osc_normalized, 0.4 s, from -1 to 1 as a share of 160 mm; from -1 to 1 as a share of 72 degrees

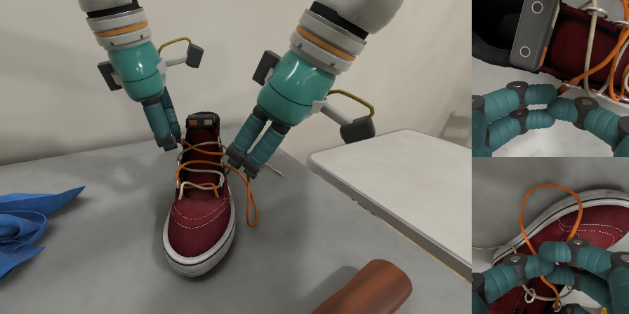R 427 -85 908, 26 33 -91, -74 67 3, 0, tips 0 -6 130, 12 -1 130, -12 3 132. L 515 20 911, 17 -17 -97, -98 -12 -15, 0, tips 0 6 129, 12 -3 130, -12 -3 130. Base. Head -12 30. Camera 197 -19 1059, 85 -18 -50, -21 -98 0

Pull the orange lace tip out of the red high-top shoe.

[0.015, -0.011, 0.003, 0.000, -0.004, 0.019, 1.00, 0.000, 0.000, 0.000, 0.000, 0.000, 0.000, 0.000, 0.000, 0.000, 0.000, 0.000, 0.000, 0.000, 0.000, 0.000, 1.00, 0.000, 0.000, 0.000, 0.000, 0.000, 0.000, 0.000, 0.000, 0.000, 0.000, 0.000, 0.000, 0.000, 0.000]
